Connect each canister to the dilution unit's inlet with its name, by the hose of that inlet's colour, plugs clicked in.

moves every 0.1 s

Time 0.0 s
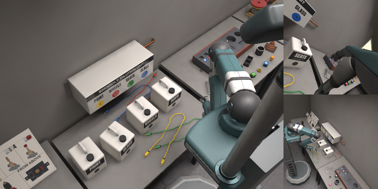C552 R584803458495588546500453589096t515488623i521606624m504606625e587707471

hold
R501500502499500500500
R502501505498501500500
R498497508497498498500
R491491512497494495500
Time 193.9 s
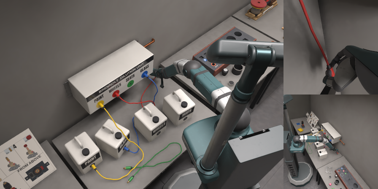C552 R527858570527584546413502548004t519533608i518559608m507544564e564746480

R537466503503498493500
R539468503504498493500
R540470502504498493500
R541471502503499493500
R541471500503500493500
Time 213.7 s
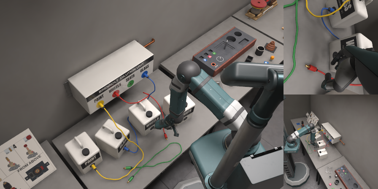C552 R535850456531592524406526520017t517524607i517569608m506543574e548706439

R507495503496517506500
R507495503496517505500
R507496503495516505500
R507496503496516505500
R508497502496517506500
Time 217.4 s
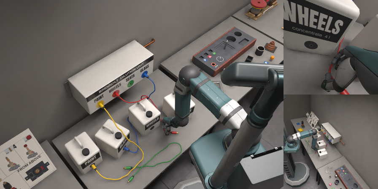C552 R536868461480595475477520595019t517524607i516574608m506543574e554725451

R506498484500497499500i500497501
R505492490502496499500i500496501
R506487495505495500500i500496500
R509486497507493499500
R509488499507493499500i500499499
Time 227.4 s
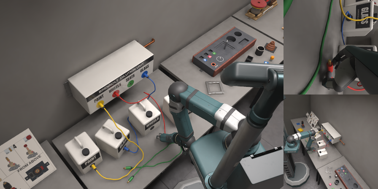C552 R537868453502577564400500503011t518529606i517566608m506543575e543742442

R500499496500499500500t500505500i501495500
hold
Ri501495500
Ri500495500
Rt500499499i500498499m500500499
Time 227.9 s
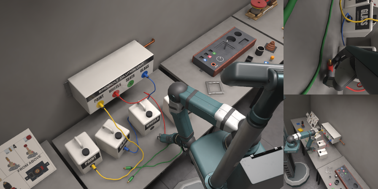C552 R537868452501577564400500502005t517532607i518560609m506543575e542742441

Rt500501498i500497498m500500497
Rt501504497i501496497
Rm500500497
Rt500505498i501494497m500500497
Rm500500497
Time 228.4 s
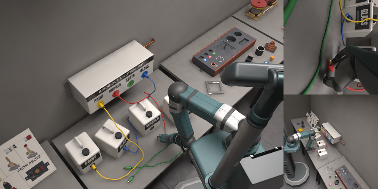C552 R537868452501577564400500502004t518533606i518560608m506544570e542742441

Rt500505498m500500497
R500499500499500500500i501494498m500500497
R500499501495503500500
R499500502491506500500m500500497
R499500502488509500500
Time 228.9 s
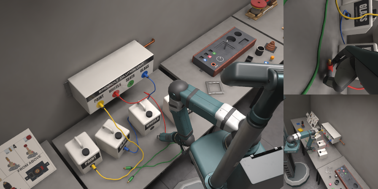C552 R536868452505582557400500508004t518533606i518560608m507544566e542739442

R499500501486511501500i501494497m500500497
R499500501486512502500
R500500501487512502500
R500500501488513502500m500501499
R500500501488514503500
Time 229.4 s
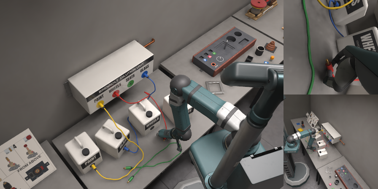C552 R536869452512594533405501531004t517533606i518560608m507544563e544732443

R500501501489514504500
R499501501490514504500
R499500501490514505500
R500500501491515505500t501502499i501495498
R500500501491515506500t501501500i501497499m500500501
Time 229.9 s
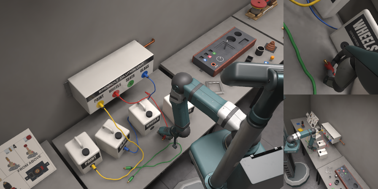C552 R536869452509599511417502556004t517533606i518560608m507545563e545729444

R500500501492515506500m500500502
R501501500493515507500i500497498m500500503
R501501500493515507500t500501499
R500501500493515507500
R500501500494515508500
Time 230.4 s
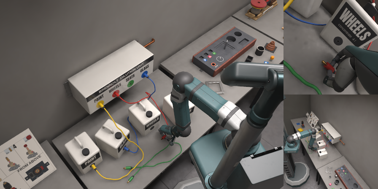C552 R536869451497600496436501577004t517533606i518560608m506545566e547730446

R500500500495514509500
R501500501495514509500i501496498
R501501501495514510500i501497499
R501501500495514510500
R500501500496514511500i500496499
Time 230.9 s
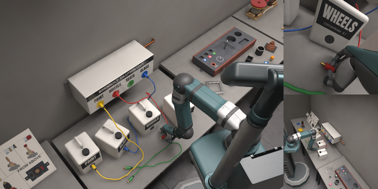C552 R535869451477597490459500591004t517533606i519560608m506545566e548733447

R500501500497514512500t501502499i500496498
R501501500497513513500i500495497m500500499
R501501500498512513500t501503499m500500498
R500501500499511513500i501494497
R500501500499511514500t501504499m500500498
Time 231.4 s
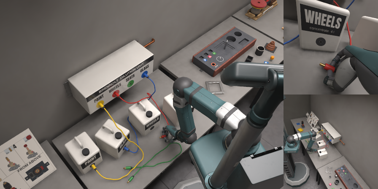C552 R534869451452588494481496598004t517533606i518560608m507545564e548741448

R500501499499510515500
R500502499500509515500
R500502500501508514500
R500501500501506512500
R500501500501503507500
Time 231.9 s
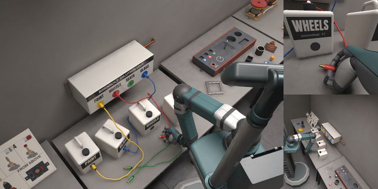C552 R533869451433574502496494600004t517533606i518560608m507545563e549752447

hold
hold
hold
Rt503510495i502489494m500500501
Rt504517490i504483489
Rt504521488i505480487
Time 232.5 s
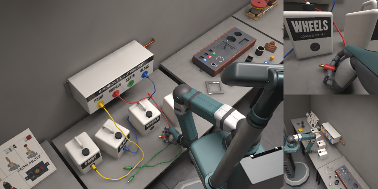C552 R533869451432573503497493600004t517533606i518559607m507545563e549753447

hold
Rt503522487i504480488m500500499
hold
R501498500499501500500
R500489500496502501500
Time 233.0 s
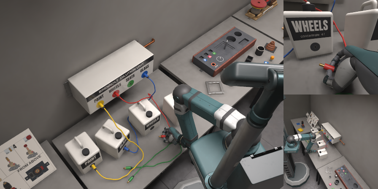C552 R533869451432573503497494600003t518534606i519559607m507545563e549753447

R499482500492504502500
R497487500488506502500
R497496499485508502500
R497499499484509503500
R497499499485510502500
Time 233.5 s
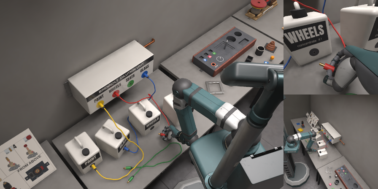C552 R531864451429570495509516598003t518534606i519559607m507545563e548742447

R497497499485510501500
R497495499485510501500
R497495499485511500500
R497495498485511500500t502522486i504479486
R496496498485511500500
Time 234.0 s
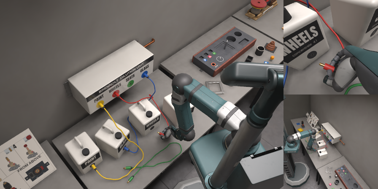C552 R529862449426566490527543586003t518534606i519559607m507545563e546731445

R496498498486512499500
R496498499486512498500
R496497499486512498500
R496496498487513498500
R496496497487513497500
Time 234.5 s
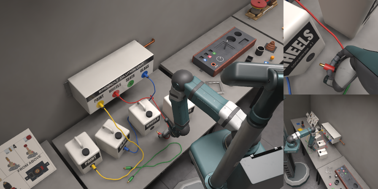C552 R527860448425566490546562563003t518534606i519559607m507545563e545722442

R497495496487513496500
R497495495488513496500
R493500501491511496500
R489504507494508497500
R492504506497504498500
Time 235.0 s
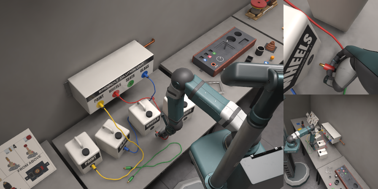C552 R524859448428569493561568540003t518534606i519559607m507545563e543716439

hold
hold
hold
R496500507500501500500
R492500513
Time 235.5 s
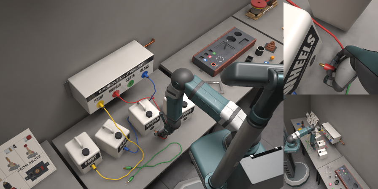C552 R522860450428569493563568537003t518534606i519559607m507545563e543716439

R494499510500501500500
R498499503
hold
hold
hold
R499500501
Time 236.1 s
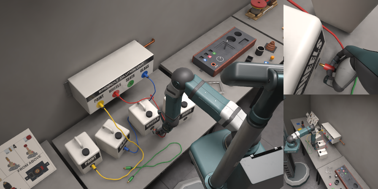C552 R520860453428569494563568537003t518534606i519559607m507545563e544716439

R498500502
R497500503
R497500503
R497500504
R497500504
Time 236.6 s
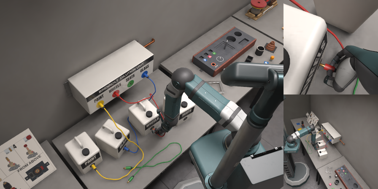C552 R519860454428570494563568537003t517534606i519559607m507545563e544717439

R497500504
hold
R496499503
R500500499
hold
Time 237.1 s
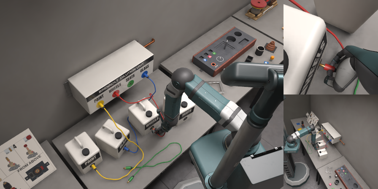C552 R519860454428569494563568537002t516534606i519559607m507545563e544717439

hold
R500499500
hold
hold
hold
R503499496
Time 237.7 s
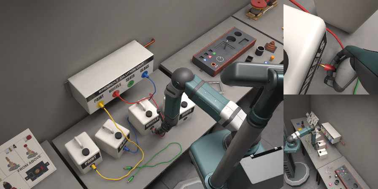C552 R519860454428569494563568537002t516534606i519559607m507545563e544717439

R506499493
R504500495
R500500500
hold
hold
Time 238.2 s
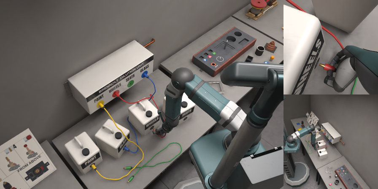C552 R520860453428569494563568537002t516534606i519559607m507545563e544716439

hold
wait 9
R499500500
R498499502
R498498504
R498498505
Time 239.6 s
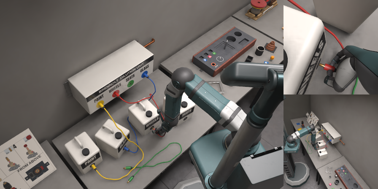C552 R520859454428569494563568537002t516534606i519559607m507545563e544716439

R497499504
R497500504
R496500505
hold
hold
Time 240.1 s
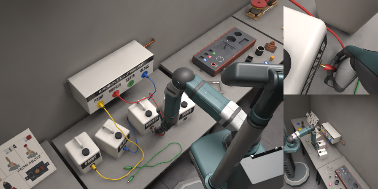C552 R519859455428569494563568537002t515534606i519559607m507545563e544716440

hold
hold
hold
R499499501
R502499496
R505500493
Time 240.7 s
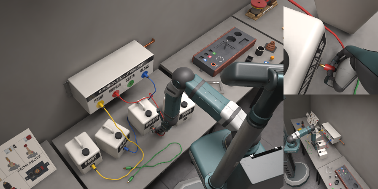C552 R519859455428569494563568537002t516534606i519559607m507545563e544716439

R504500495
R501500499
R499500501
hold
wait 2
R500501501
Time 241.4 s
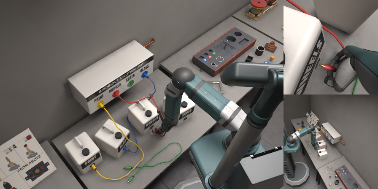C552 R520859454428569494563568537002t516534606i519559607m507545563e544716439

R499503502
R499504502500501500500
R498503503
R497501504
R497500504
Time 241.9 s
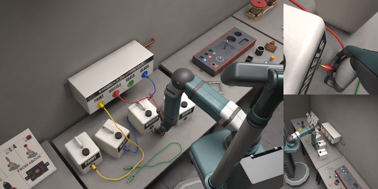C552 R519861455428569494563568537002t516534606i519559607m507545563e544717440

R497500504
R498500503
R498499502
hold
hold
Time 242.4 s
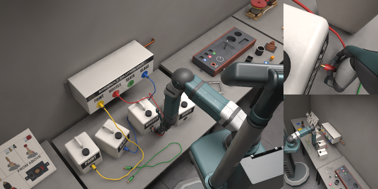C552 R518861456428569494563568536002t516534606i519559607m507545563e544718440

R500500500500501500500
R501501499
hold
R497500503
R481501523499502500500
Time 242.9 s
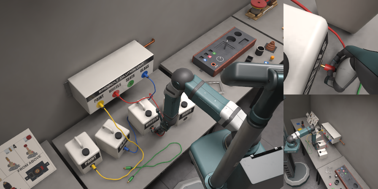C552 R518861456428569495563568536002t515534606i519559608m507545563e544718440

R466501542
R470500536
R487500515500500500500
hold
hold
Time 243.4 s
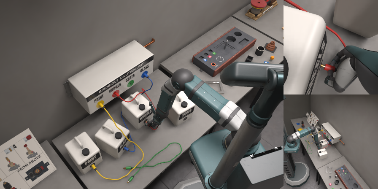C552 R508861468428570496564568534002t515534606i519559607m507545563e545720441

hold
R500498501
R500496500
R501497499
R501498499
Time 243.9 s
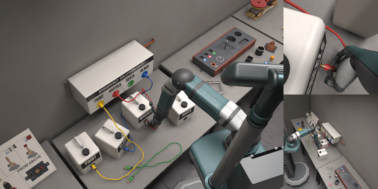C552 R509860467428570496564568534002t516534606i519559607m507545563e545720441

R503499497
R505499495
R506499494
R507500493
R507500492
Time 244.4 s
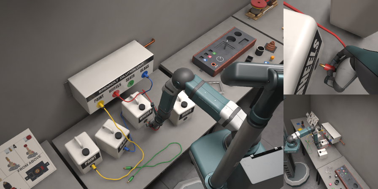C552 R511860465428569496564568534002t516534606i519559607m507545563e545718441

R508500491
R509500490
R510500489
R509500490500500500500
R508500491
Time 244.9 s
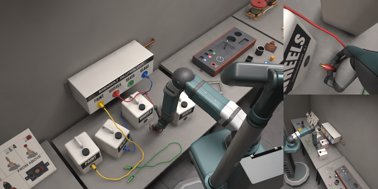C552 R516860460428569496564569535002t516534606i519559607m507545563e545717440

R504502495
R500504500500500500500
hold
hold
hold
hold
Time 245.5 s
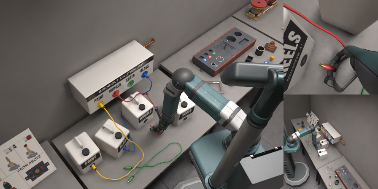C552 R516861459428569495564568535002t516534606i519559607m507545563e544718440

hold
R493498508
R486497515
R486497517500501500500
R489498514
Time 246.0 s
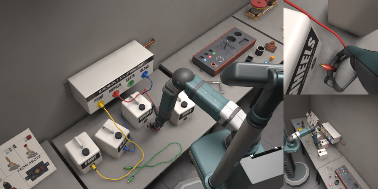C552 R511860465428570496564568534002t516534606i519559607m507545563e545718441

R493498508
hold
hold
R501500500
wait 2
R500500501
R499499501
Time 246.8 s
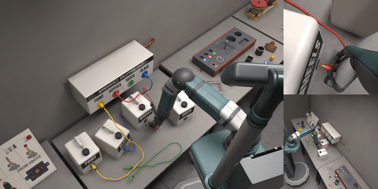C552 R510860466428569496564568534002t516534606i519559607m507545563e545719441

R498498502
R497499504
R497500504
R496500504
R496499504
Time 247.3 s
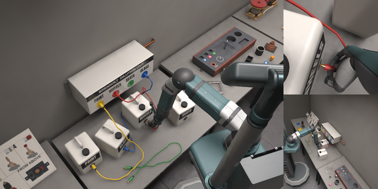C552 R509860467428570496565568534002t515535606i519559607m507545563e545719441

R496499504
hold
hold
hold
R502499498
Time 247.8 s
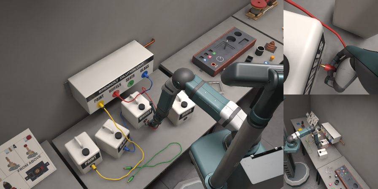C552 R509860468428570496564568534002t515535606i519559607m507545563e545719441

R505499494
hold
R500500500
hold
hold
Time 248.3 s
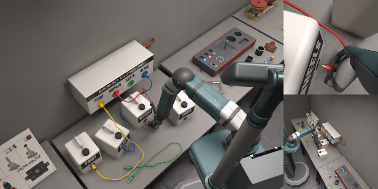C552 R509859467428569496564568534002t516534606i519559607m507545563e545718441

hold
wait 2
R500499501
R499498502
R498498503
R497499503
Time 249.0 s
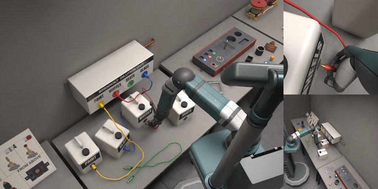C552 R509859467428570496564568534002t516534606i519559607m507545563e545718441

R496499504
R496499504
R500500500
hold
hold
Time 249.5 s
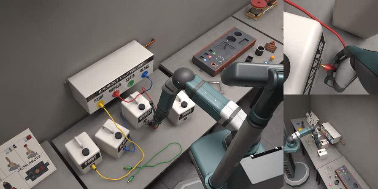C552 R509859467428569496564568534002t516534606i519559607m507545563e545718441

hold
hold
hold
R502499497
R505499495
R503500497
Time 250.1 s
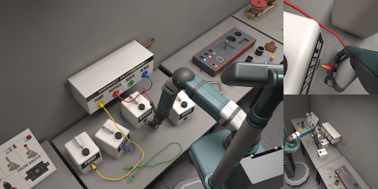C552 R510859466428569496564568534002t516534606i519559607m507545563e545718441

R500500501
R499500501
hold
hold
hold
R500501500
